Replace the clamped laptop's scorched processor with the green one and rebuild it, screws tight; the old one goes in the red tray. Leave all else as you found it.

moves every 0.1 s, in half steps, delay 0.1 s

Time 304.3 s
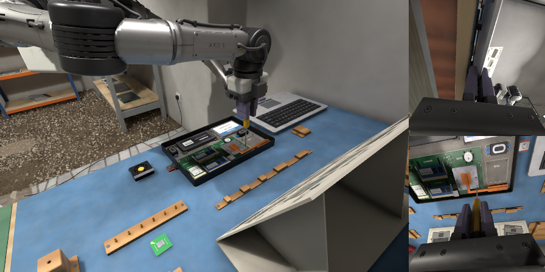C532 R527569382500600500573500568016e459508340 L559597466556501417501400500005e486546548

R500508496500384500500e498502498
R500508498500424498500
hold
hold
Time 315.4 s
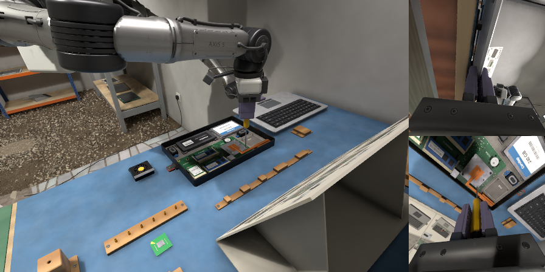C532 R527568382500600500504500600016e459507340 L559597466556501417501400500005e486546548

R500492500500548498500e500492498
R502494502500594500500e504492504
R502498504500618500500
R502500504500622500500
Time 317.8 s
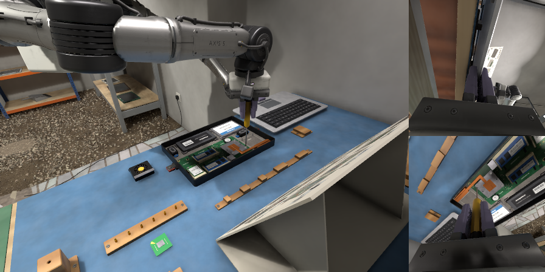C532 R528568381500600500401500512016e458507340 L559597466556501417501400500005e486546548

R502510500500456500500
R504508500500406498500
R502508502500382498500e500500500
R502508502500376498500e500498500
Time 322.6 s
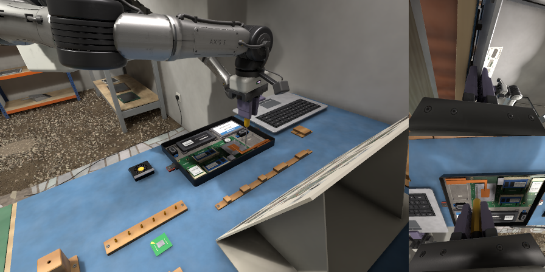C532 R528567381500600500420500440016e459506341 L559597466556500417500400500005e486546547

R496500498500622500500e500498498
R498500500500614500500
R498506500500574500500
R500512500500520500500
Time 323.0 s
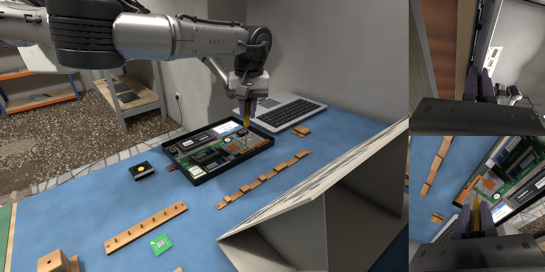C532 R528568381500600500403500522016e459507340 L559597466556501417501400500005e486547548

R502510500500456500500
R502506498500406500500e504498504
R502506500500382498500
R502506502498376498500
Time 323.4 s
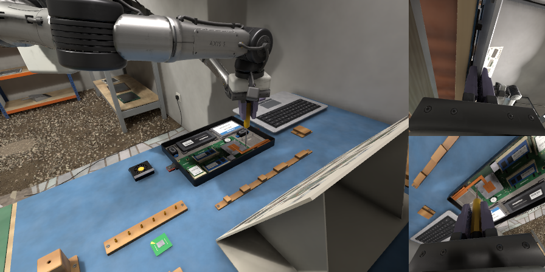C532 R528568381500600500405500470016e459507340 L559597466556501417501400500005e486546548

R502506502498374498500e500502502
R502506502498374500500
R502506502500374500500
R500506502498376500500e504502504
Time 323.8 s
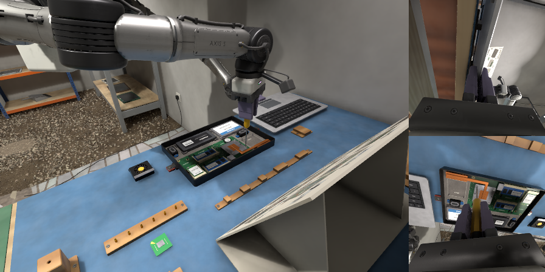C532 R528568382500600500454500411016e459507341 L559597466556501417501400500005e486546547

R498506502500376498500
R498506502500374498500
R498506502498374500500e504500504
R498506502498374500500
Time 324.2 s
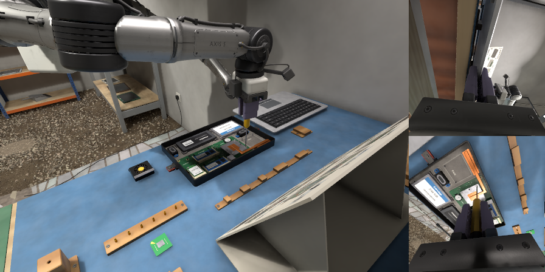C532 R528568382500600500541500409016e459507341 L559597466556501417501400500005e486546548

R498506502498376500500e498498500
R498506500500376498500
R498506500500374500500
R498506500498374500500e498500498
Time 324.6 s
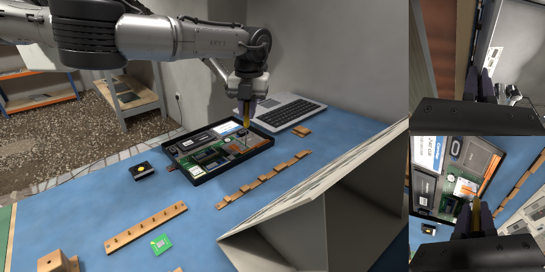C532 R528568382500600500597500474016e459507341 L559597466556501417501400500005e486546547

R498506500498376498500
R498506498500376498500
R498506498500374498500e500500498
R498506498500374498500
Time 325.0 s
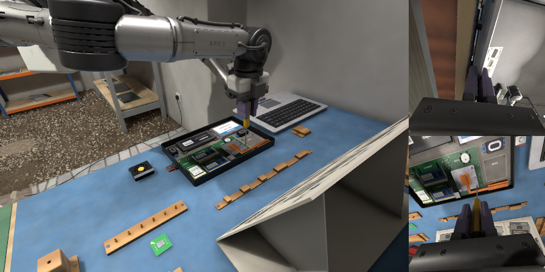C532 R527568382500600500580500559016e459507341 L559597466556501417501400500005e486546548

R500506498498376498500
R500506498500384498500e498502498
R500506498500424498500
hold
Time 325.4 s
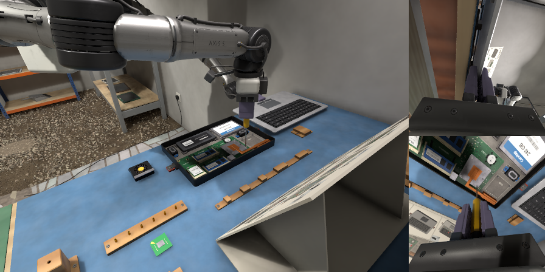C532 R527568382500600500507500600016e459506340 L559597466556501417501400500005e486546548

hold
hold
R500500500
R500494500500506498500
R500492502500548500500
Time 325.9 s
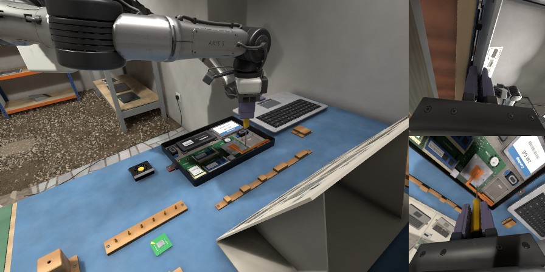C532 R527568382500600500505500600016e459507340 L559597466556501417501400500005e486546548

R500494502500594500500e500494500
R502500502500618500500
R502500502500622500500
R502500504500622502500e504498506
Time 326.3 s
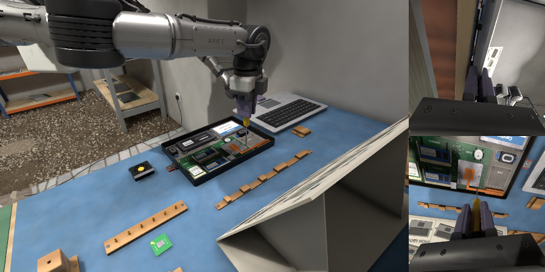C532 R527567382501600500566500575016e459506340 L559597466556501417501400500005e486546548

R502500504500622500500
R504498502500624500500
R502500500502624500500e502498502
R504500498502622500500
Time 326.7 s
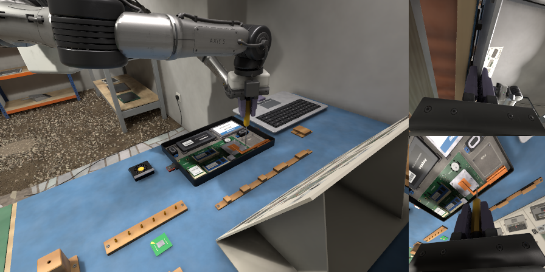C532 R528567383500600500600500496016e459506341 L559597466556501417501400500005e486547548

R504500498500622500500
R502500498500622500500e502500502
R502500498500622500500
R502500496500624500500e500498500
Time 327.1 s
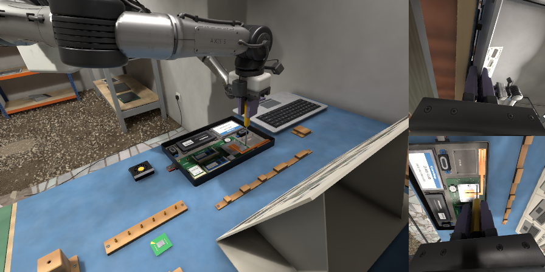C532 R528567382500600500560500420016e459506341 L559597466556501417501400500005e486546548

R500502498500624500500
R500498498500622500500e498496498
R500498496502622500500
R500500496502622500500e500498498
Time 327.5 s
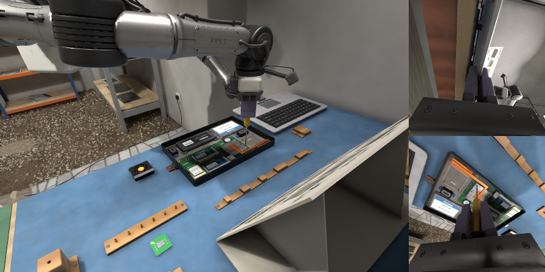C532 R528567382500600499475499403016e459506341 L559597466556501417501400500005e486546548

R498502498500624500500
R498498498500624500500
R498498498500622500500e496496496
R496500498500622500500
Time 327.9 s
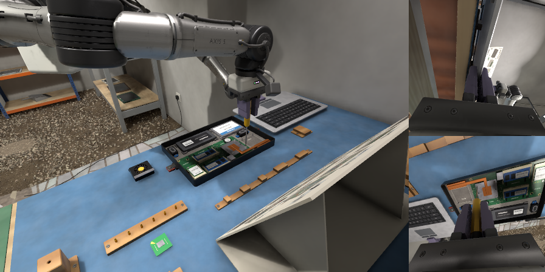C532 R528567381500600500408500460016e459506340 L559597466556501417501400500005e486547548

R498502500500616500500
R498508500500574500500
R500512500500520500500
R502508500500454500500e500498502
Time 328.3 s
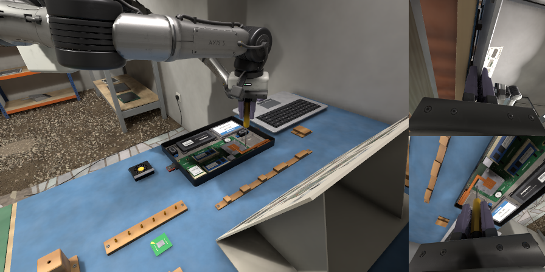C532 R528568381500600500403500524016e459506340 L559597466556501417501400500005e486546548

R502508500500406500500e504498504
R502508502500382498500e502500502
R502508504500376498500e498504500
R500508504500374498500e502506502
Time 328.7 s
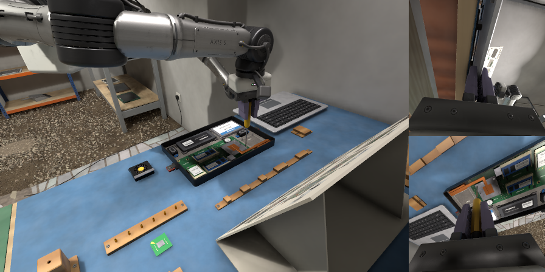C532 R528568381500600500409500459016e459506341 L560597466556501417500400500005e486547548

R500508504500374500500e504504504
R500508504500374500500e504504504
R498508504500374500500e498504500
R498508502500374500500e502506502
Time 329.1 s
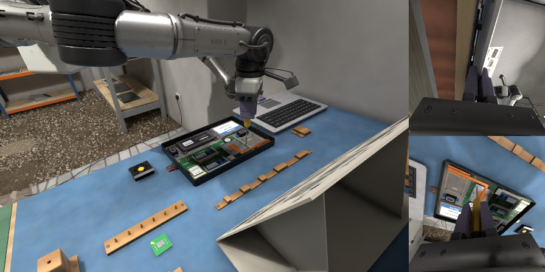C532 R529568382500600500475500403016e459506341 L559597466556501417501400500005e486547548

R498508502500374500500e502504502
R498508502498376500500e498504500
R496508502498376498500e500502500
R496508500498374500500e500502500
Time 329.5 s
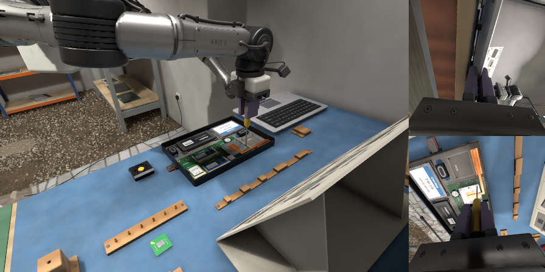C532 R528568382500600500559500420016e459506341 L559597466556501417501400499005e486546548

R496508500498374500500e498504498
R496508498498374500500e500504500
R496508498498374498500e496502496
R498508496498376500500e498502498
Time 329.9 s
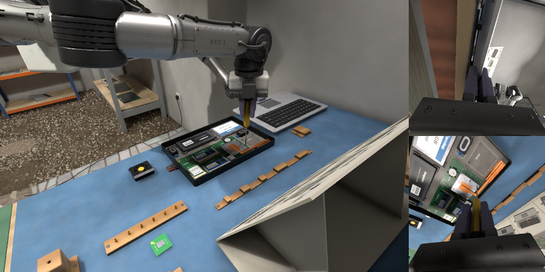C532 R528568383500600500600500497016e459506341 L559597466556501417501400499005e486546548

R498508496498376498500e502502500
R498506498498374500500e498502498
R498506498500374498500
R500506498500376498500
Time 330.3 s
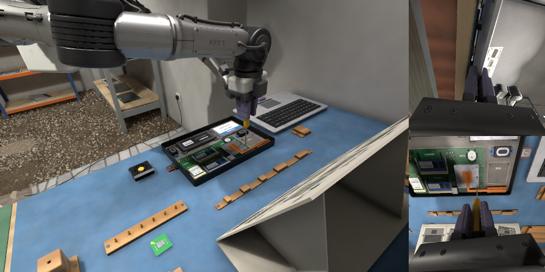C532 R527568382500600500565500576016e459506341 L559597466556501417501400500005e486546548

R500506498500384498500e498502498
R500506498498424498500
hold
hold
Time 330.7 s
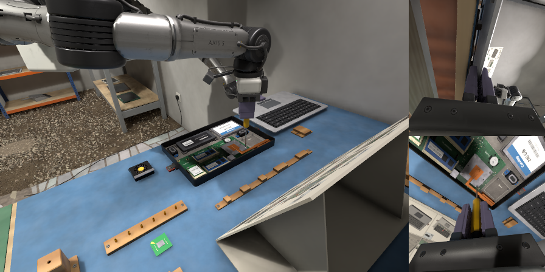C532 R527568382500600500505500600016e459506340 L559597466556501417501400500005e486546547

hold
R500500500
R500494500500506500500
R500492500500548500500
R500494502500594500500e498494498
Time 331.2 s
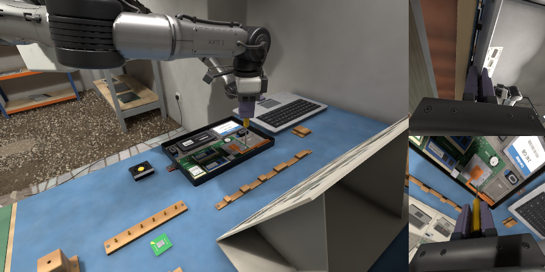C532 R527568382500600500510500600016e459506340 L559597466556501417501400500005e486546547

R500500504500618500500
R502500504500622500500e500496502
R502500502500622500500
R504500502500622500500
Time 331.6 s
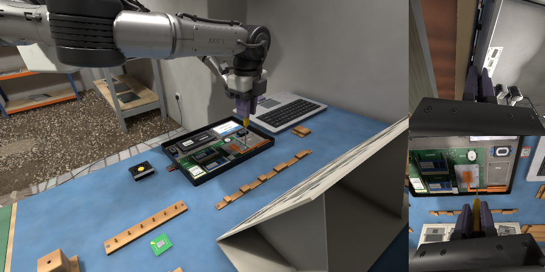C532 R527567382500600500581500559016e459506340 L559597466556501417501400499005e486546548

R504500502500624500500e500498502
R504498500500624500500
R504498498500622500500
R502500498502622500500e498498498
